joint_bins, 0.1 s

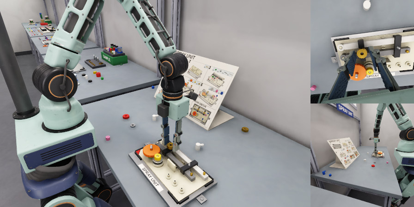R joints -10 30 -56 127 39 41 -81, 324 -228 70, 0 0 -100, 14 -99 0, 37. Torso joints 379. Base. Camera -28 -667 525, 48 74 -47, 83 -55 -1

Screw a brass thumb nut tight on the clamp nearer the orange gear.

129 127 129 128 127 127 120 1 128 128 128 128
